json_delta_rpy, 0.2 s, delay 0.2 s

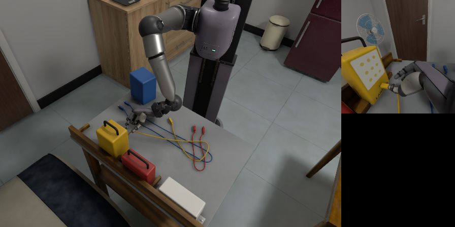R 578 -176 65, 85 -18 -50, -21 -98 0, 8, tips 13 24 105, 13 54 105, 5 37 62, -9 34 56. Base. Camera 1076 136 788, -65 -20 -73, -36 93 7

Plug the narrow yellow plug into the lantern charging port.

{"arm": {"position": {"x": 5.2, "y": -0.7, "z": -9.1}}}
